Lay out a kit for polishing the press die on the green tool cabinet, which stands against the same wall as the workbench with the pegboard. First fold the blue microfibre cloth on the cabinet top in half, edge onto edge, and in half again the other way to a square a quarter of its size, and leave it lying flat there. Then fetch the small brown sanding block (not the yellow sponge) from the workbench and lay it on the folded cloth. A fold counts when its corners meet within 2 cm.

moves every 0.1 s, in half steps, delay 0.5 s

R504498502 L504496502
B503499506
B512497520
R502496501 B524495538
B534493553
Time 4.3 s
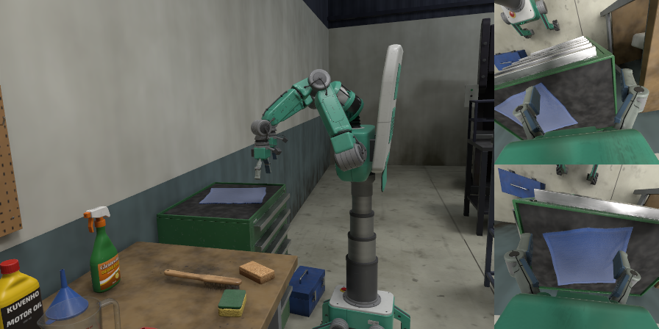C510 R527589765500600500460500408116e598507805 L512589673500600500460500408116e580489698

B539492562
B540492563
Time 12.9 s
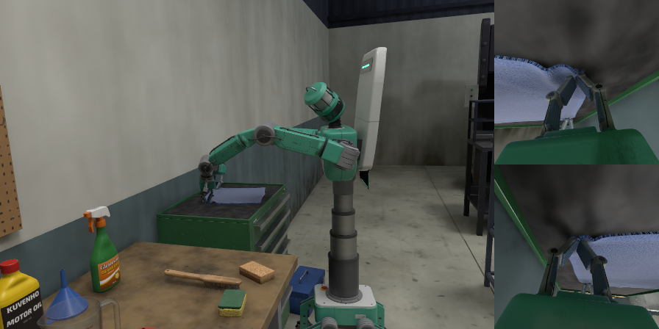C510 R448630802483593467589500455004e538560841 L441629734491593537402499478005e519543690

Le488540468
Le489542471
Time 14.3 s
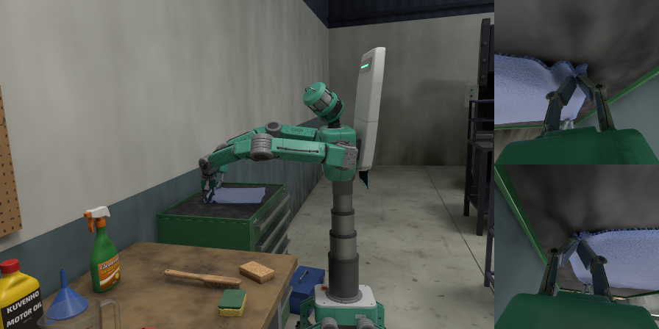C510 R450626802480593470589505456004e540555844 L443626734488593535402496479005e514554665

R587468487521492521500e548412480 L586468489484506526500
R590478486521494521500e549412460 L589478488484506526500e555414529
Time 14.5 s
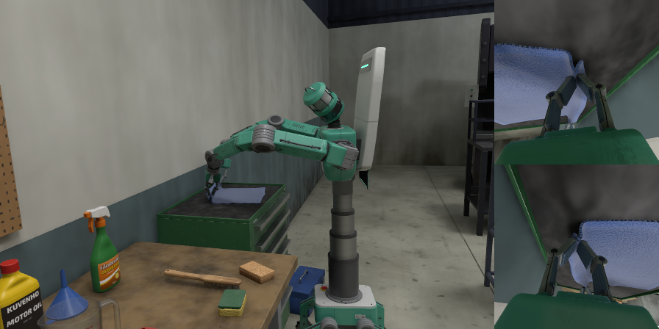C510 R456618801475593475590513458004e543546848 L448618733481593531403487481005e517545660

R592498487523494521500e543414434 L591496488484508526500e556422545
R590512486523492521500e538422412 L589512488484508526500e547442552
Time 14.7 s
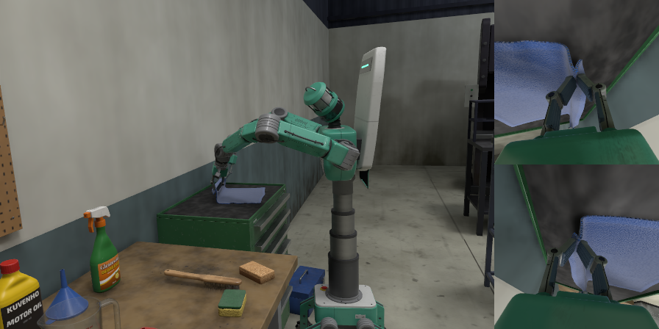C510 R463612800468593481589523461004e549535850 L456613732474593527404477484005e521534657

R589528488521492521500e522450422 L585526486481506527500e530466551
R585536488521494521500e500488461 L583536487484506526500e509490544
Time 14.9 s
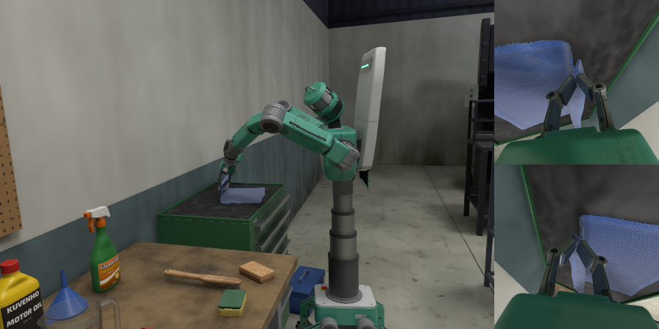C510 R472608799461591487588533466004e555524850 L464609731466591523406468488005e526524657

R577546489519496517500 L576544493487506523500e491510540
R568550489515496516500 L569550494489504519500e476526539
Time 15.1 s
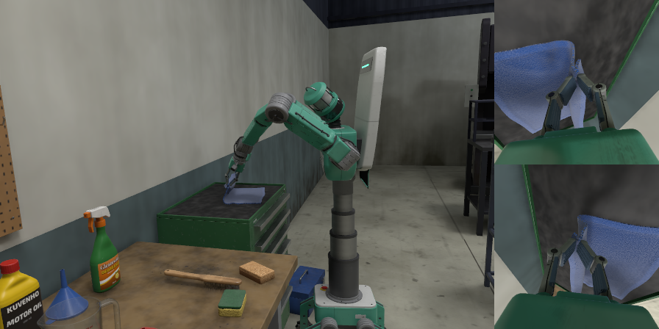C510 R481607797454589492586542471004e561514847 L473607730458589519409458492005e533514659

R555552490511496514500 L555552494491504516500
R544550491508496510500 L546552495493504510500
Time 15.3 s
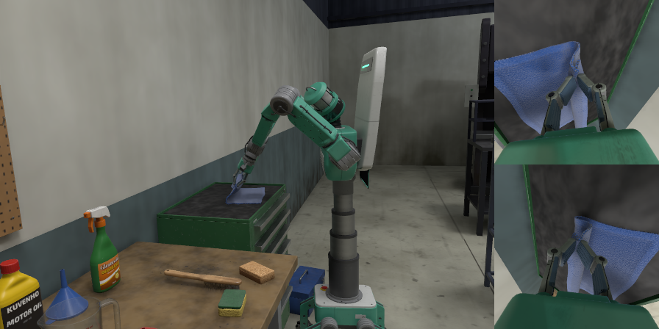C510 R490609796448585498583551477004e565505838 L483609729450585515414450498005e539506665

R534544493506498507500 L533546495497502507500
R524536495 L524538495
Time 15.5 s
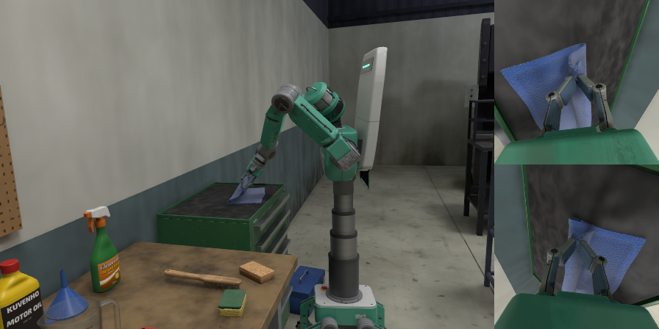C510 R499613795442581503580558483004e566502833 L491613727443581511419442503005e541504669

R514520498501498503500 L514522498499500502500
hold
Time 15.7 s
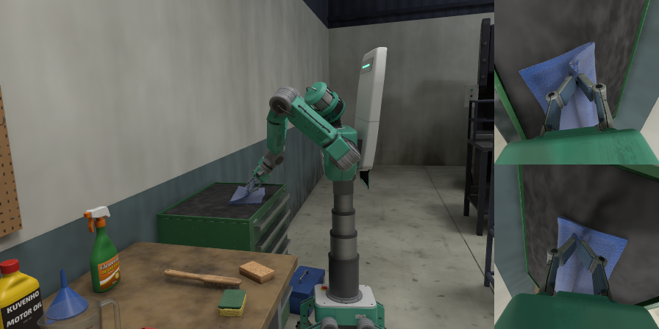C510 R506619794438578506577563487004e563505833 L498619727438578509422437506005e539506673

hold
hold
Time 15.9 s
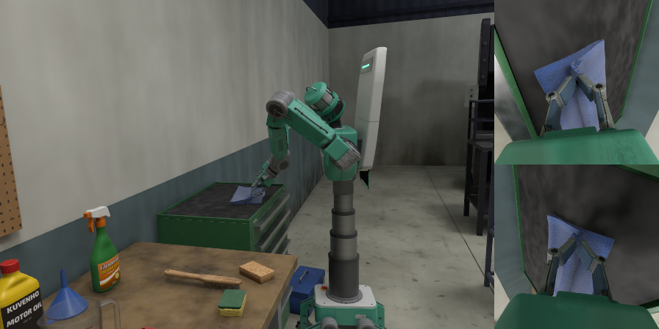C510 R509624793435576508575565490004e558510832 L502625726435576508425435509005e535510676

hold
hold
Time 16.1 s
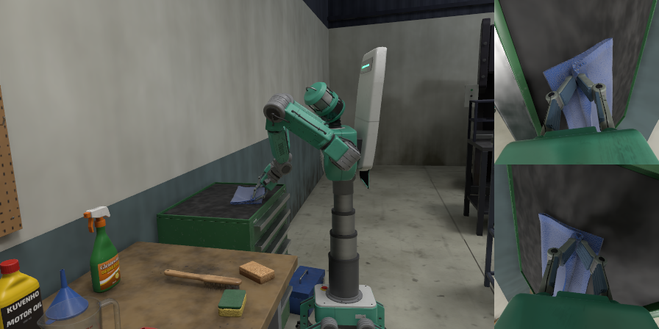C510 R511628793434575508574566490004e555514831 L504628726434575508425434509005e532514679

hold
R503496499
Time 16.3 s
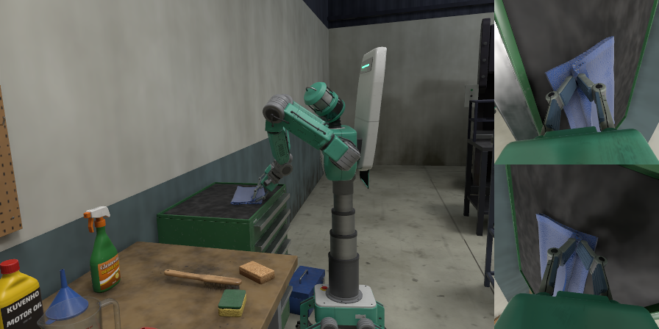C510 R512628793434574508574567491004e554515831 L504629726434575508426434509005e532515679

hold
hold
hold
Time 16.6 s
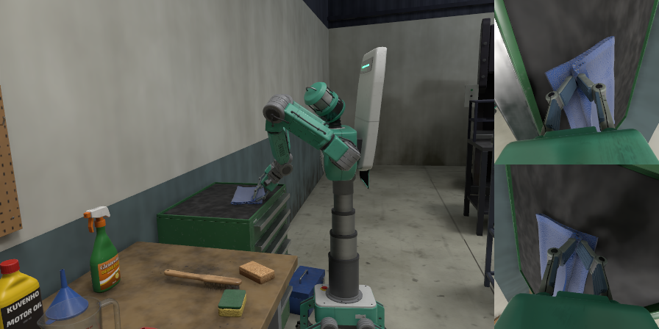C510 R512628793434575508574567491004e554515831 L504629726434575508425434509005e532515679

R500494500502500501512 L498494499499500502511
R496490500502500501522 L494492499499500502521
R491488500 L491488500
R491488500 L491488500
R500490500 L500490500
R511490500 L510494498
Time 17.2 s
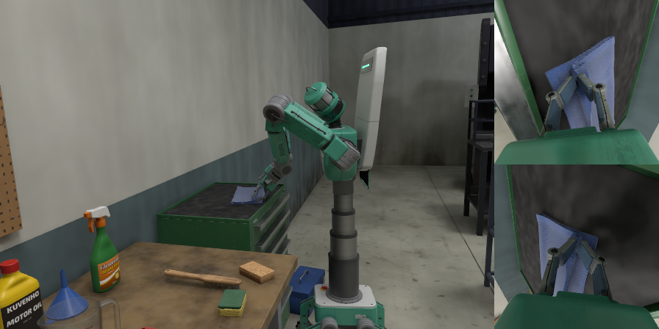C510 R512628793434575508574567491004e554515831 L504629726434575508425434509005e532515679

R525488498 L525490498
R535484496 L537484497
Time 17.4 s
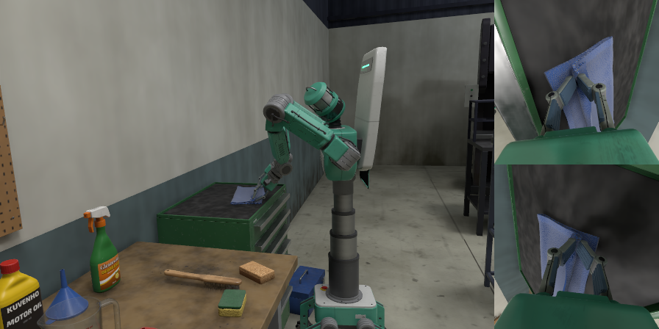C510 R511627793434574508574567491004e555514831 L503628726434575508426434509006e532515679

R541470497 L541470497
R538460498 L538460498
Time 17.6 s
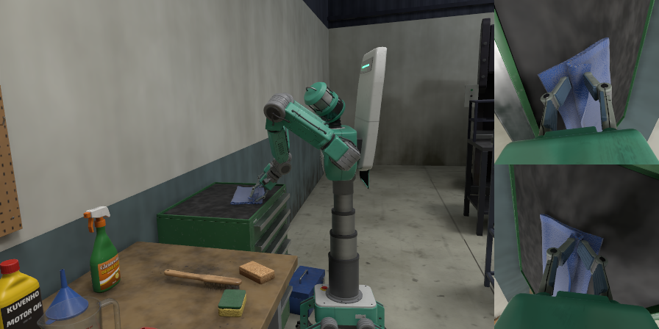C510 R510626793434574508574567491014e555513831 L502627726434575508426433509025e533514679

R525468498 L525468498
hold
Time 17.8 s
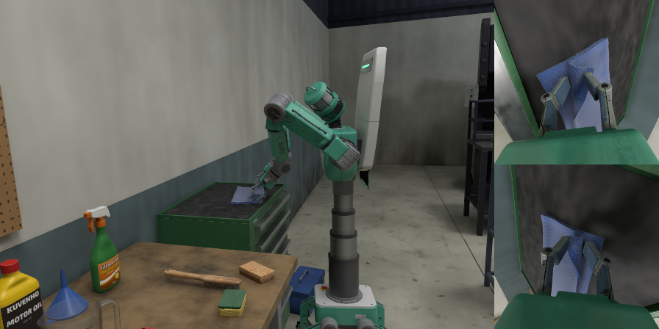C510 R511626793434574508574567491026e556513831 L503627726434575508426433509026e533513679

R501498498
hold
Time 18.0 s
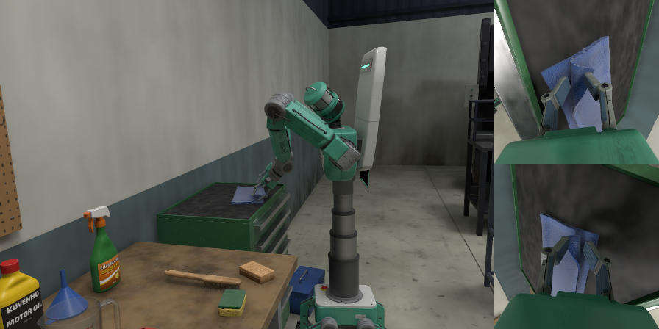C510 R514624793434574508574567491026e557511831 L506625726434575508426433509026e534512679

hold
hold
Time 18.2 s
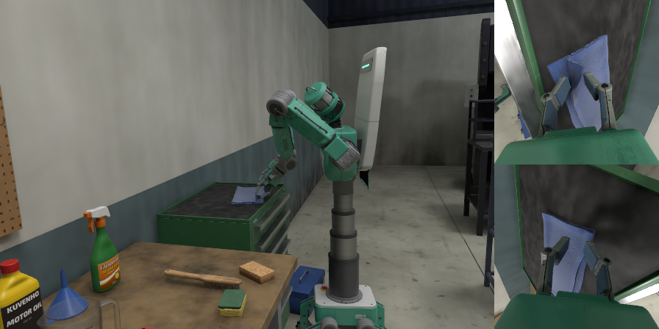C510 R518621792433574508574567491026e560508831 L510621726434575508426433509026e537508679

R505496498 L504496500
L502496501
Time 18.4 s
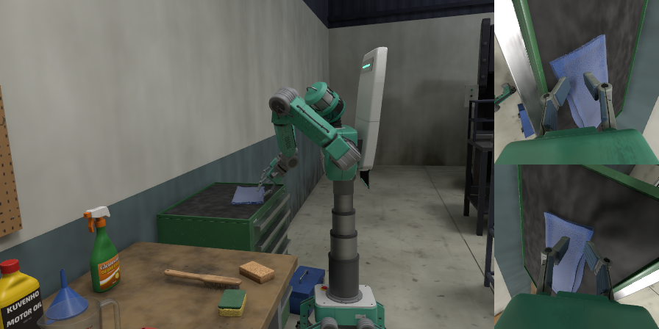C510 R519619792433574508574567491026e561506831 L511620726434574508426433509026e538507678

L502496501
R503496499
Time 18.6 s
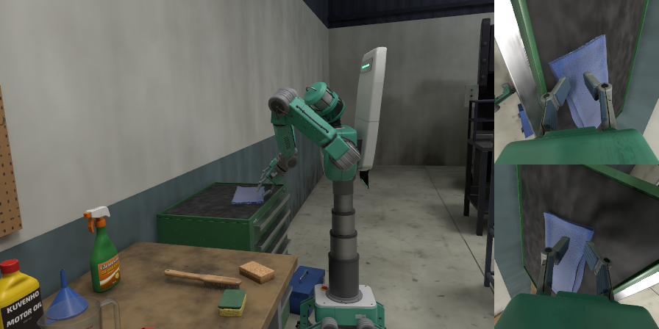C510 R519619792434574508574567491026e561506831 L511620726434575508426433509026e538507678

hold
hold
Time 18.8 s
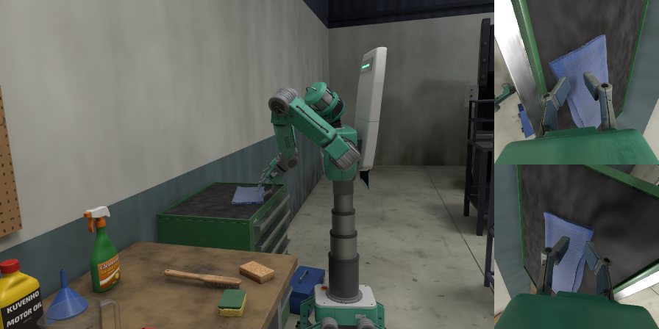C510 R519619792434574508574567491026e561506831 L511620726434575508426433509026e538507678

R500480529492518494507 L497482521506482492503
R498460563485536489519 L492468542511464481507
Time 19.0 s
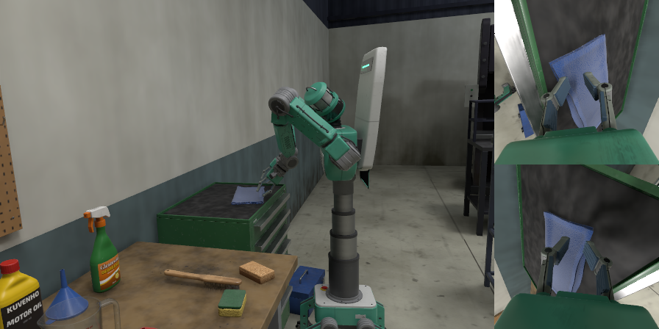C510 R519619792434574508574567491026e561506831 L511620726434575508426433509026e538507678

R500444592479552484500 L489458568516448474500e514490522
R503440605476558480532 L490462581519442471509e497508525
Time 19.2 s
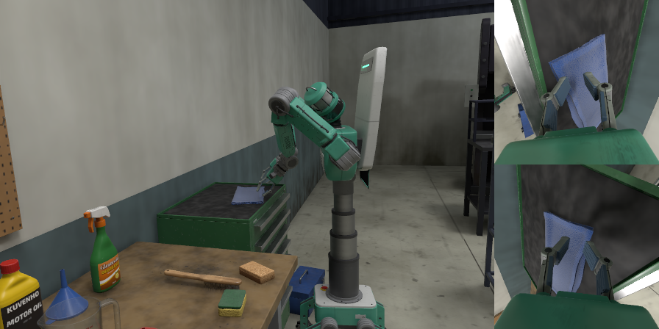C510 R519619792434574508574567491026e562506831 L511620726434575508426433509026e539507679

R499436605472562479500 L488470589520438470500e480526530
R497436604472564479515e582486572 L487480591520440470500e469540534
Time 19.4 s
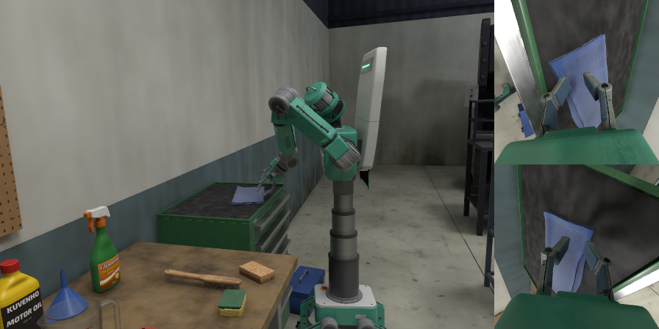C510 R519619792434575508574567490026e562506831 L511620726434575507426434508026e539507679

R497436599474566480500e567506576 L486488590520442470500e464550541
R498440596474566480516e553520577 L486492590519442471500e465556548
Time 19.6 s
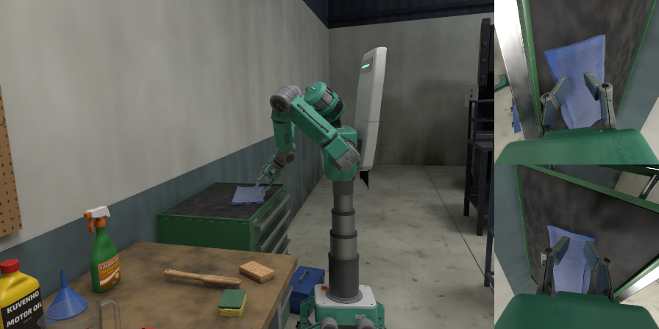C510 R519614800439578513574562475027e567503836 L510616731440580501420440493032e541505680

R500442592473566477500e541528569 L485496592519444471500e467562553
R503444587473564477516e529528557 L484502594519446473500e472568558
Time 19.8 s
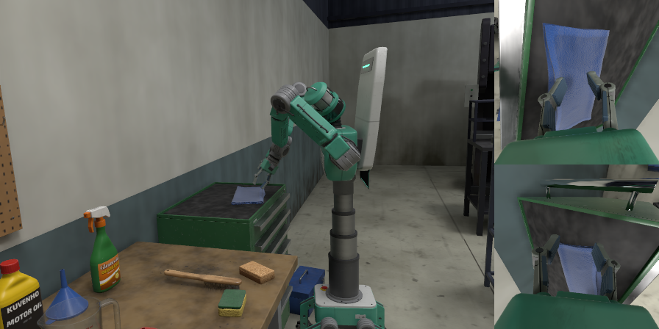C510 R519608811449584518571553454058e577498844 L508612740448586495419449472036e541505683

R501446580475562478500e520526544 L483518591518450475500e474576563
R499448574476560480512e509522533 L484532589516454479500e478582567
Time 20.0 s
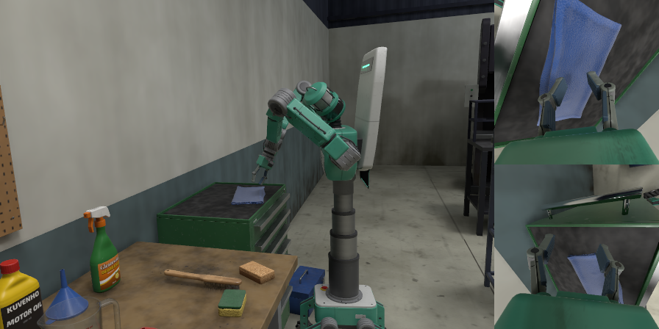C510 R518602822459589519562542434071e586496851 L507611750460591491422461451036e538509686

R500456564480554482500e501520522 L486540579515462482500e485582563
R502464549485544484507e497516516 L489540568511468485500
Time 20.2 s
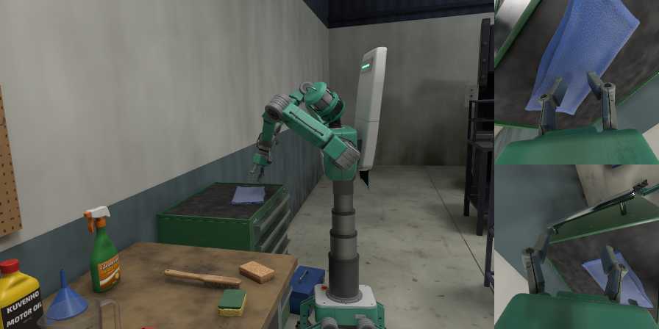C510 R518596832470594518547531417085e592498859 L505610759471595490431472434036e535514691

R503472537488534488500 L491536553509476489500
R501476527491526491500 L492528538508482493500
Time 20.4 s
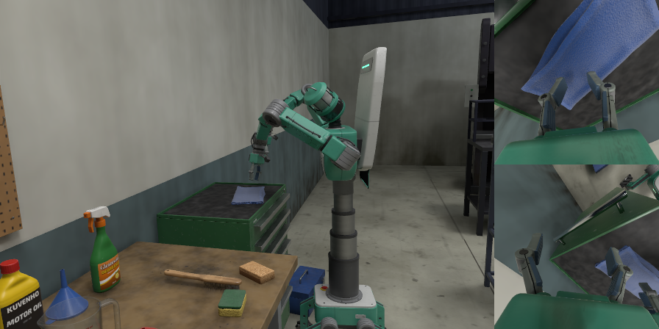C510 R518590841482597514529519406099e597501866 L503611770483598492442483420036e532521697

R501486513495516496500 L495516520505490498500
hold
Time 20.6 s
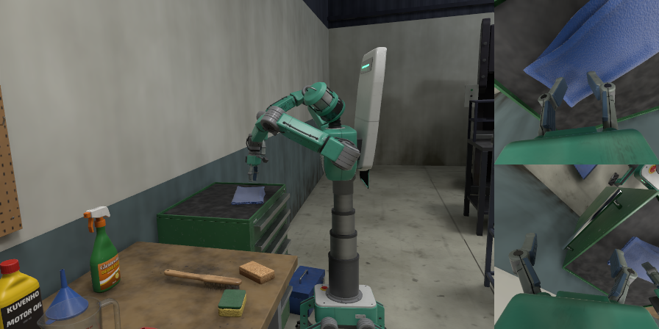C510 R517585849491599508509508401109e599503870 L501615779492600495455491411036e530529704

hold
hold
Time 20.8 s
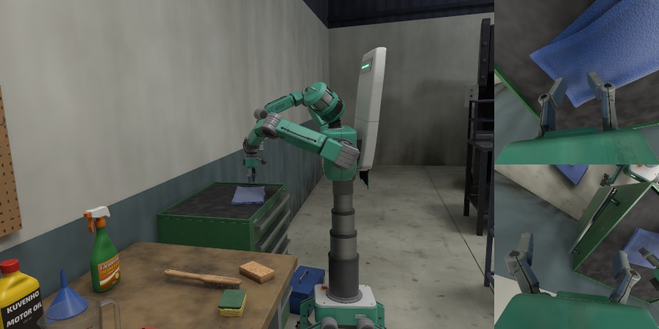C510 R517582854497600503495503400116e599505872 L500620786498600497464497407036e529536710

R503496497500500500500
hold
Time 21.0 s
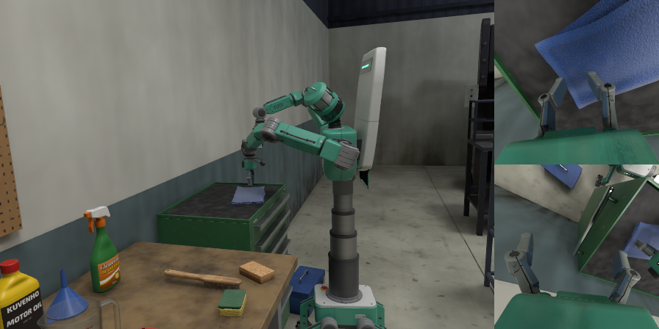C510 R517581857500600500487500401116e599506872 L499623790500600499470500405036e529542713

hold
L500498496
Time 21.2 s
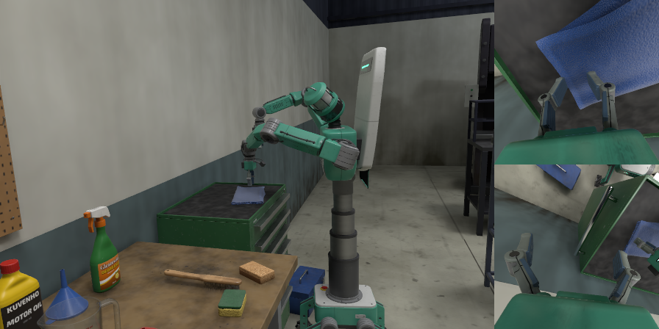C510 R517581857500600500485500401116e599506872 L499623790500600500470500405036e529543714

hold
hold
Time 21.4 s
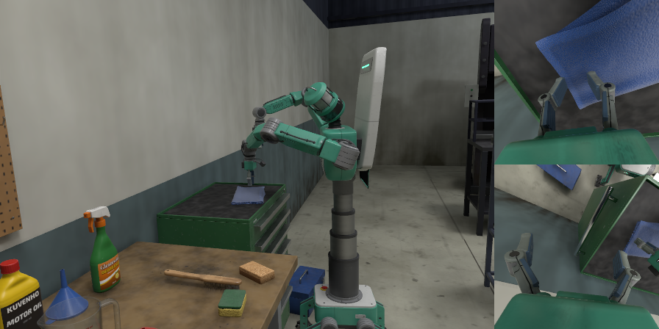C510 R517581856500600500485500401116e599506872 L499623790500600500470500405036e529542714

hold
L503498499
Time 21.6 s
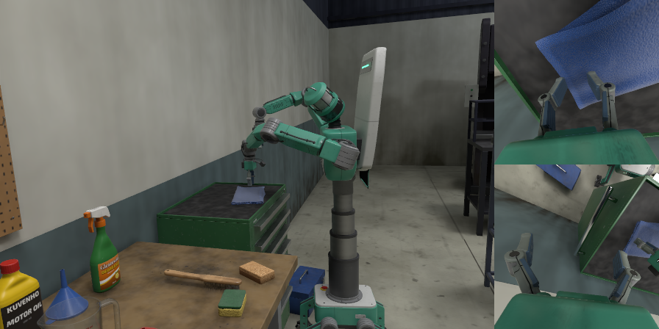C510 R517581857500600500485500401116e599506872 L499623790500600500470500405036e529542714

L503514497501498498500
L504532495
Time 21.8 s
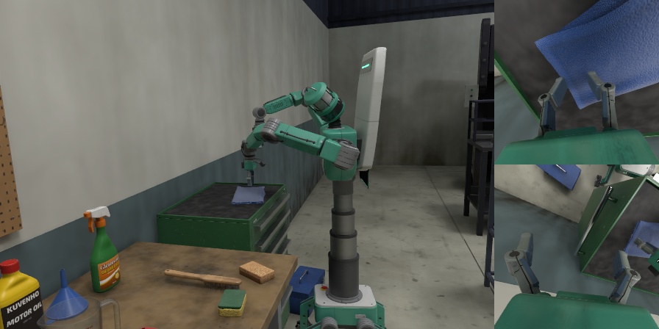C510 R517581857500600500485500401116e599506872 L499623790500600500470500405036e529542714

L504538495
L503530497
L503518497
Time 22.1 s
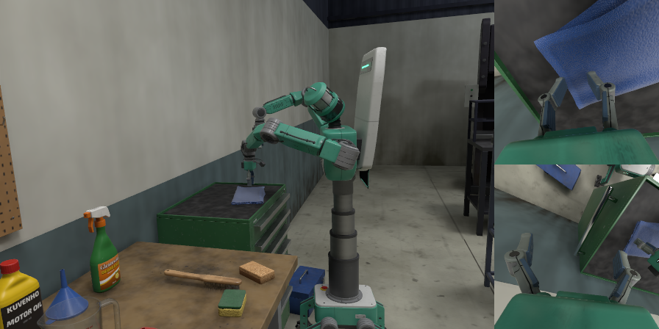C510 R517581857500600500485500401116e599506872 L499623790500600500470500405036e529542714

L503510497
L502506496
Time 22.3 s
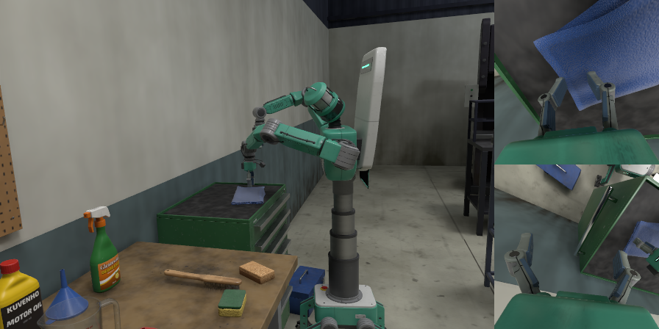C510 R518581857500600500485500401116e599506872 L499625790501600500471500404036e529543714

L503504497
hold
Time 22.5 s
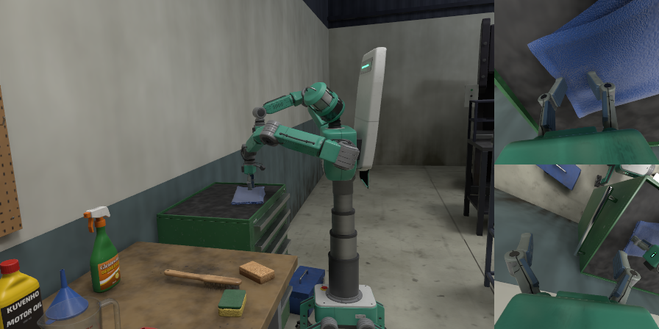C510 R517581857500600500485500401116e599506872 L499629790501600500471501404036e528545715

L503504497500500500493
L501504492
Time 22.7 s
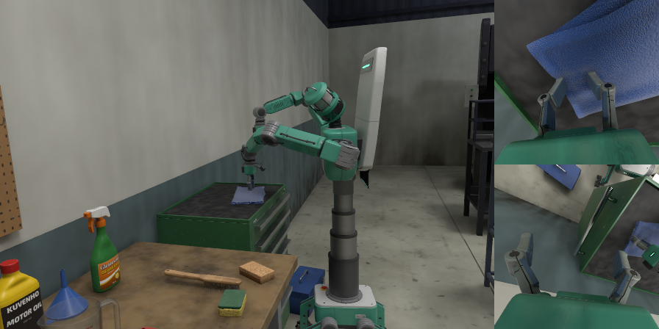C510 R518580856500600500485500401116e599506872 L499629790500600501471501404036e528546715

L500504489498502499490
L499504487498502499490
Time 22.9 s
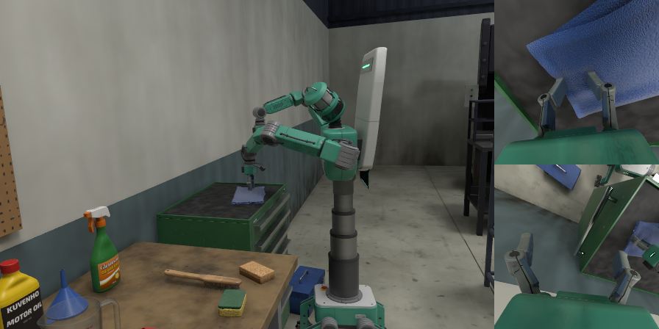C510 R518581857500600500485500401116e599506872 L499629790500600500471501404036e528546715

L499506487500500500490
L499504487500500500490
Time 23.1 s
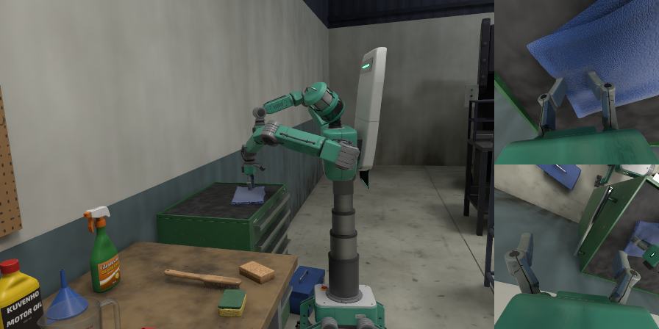C510 R518581857500600500485500401116e599506872 L499629790500600500471501404036e528546715

L498504484500500500490
L500504485498500499491
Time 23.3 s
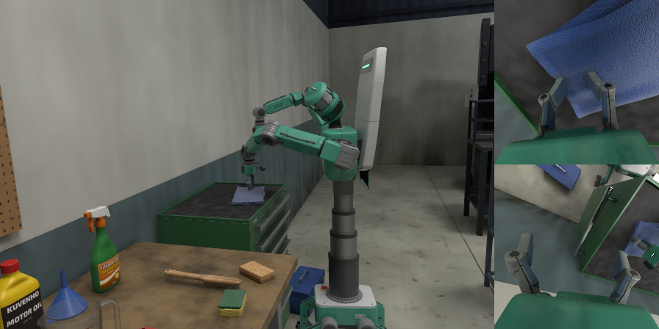C510 R518581857500600500485500401116e599506872 L499629790500600501471501404036e528545715

L499504487498500499492
L499506487500500500494
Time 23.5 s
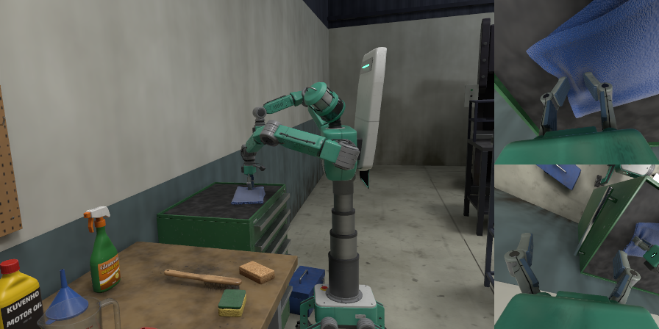C510 R518581857500600500485500401116e599506872 L499629789501600500470500405026e528545714

L499506487500500500494
L501504487498500499495
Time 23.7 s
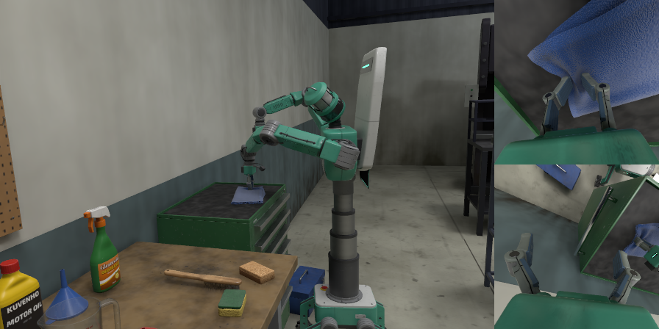C510 R518581857500600500485500401116e599506872 L498629788500600501470501404017e528545713

L501504492498500499495
L501506494500500500495
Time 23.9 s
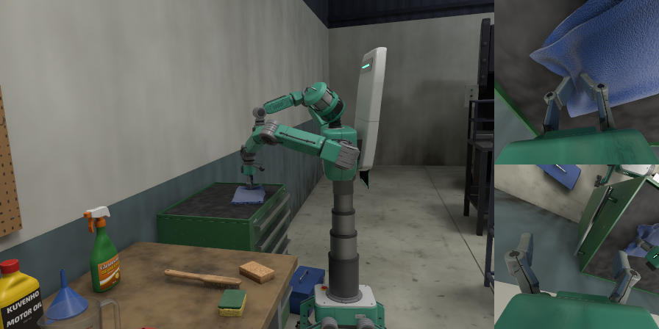C510 R518581857500600500485500401116e599506872 L498629787501600500471500404011e527544712

L502506495
hold
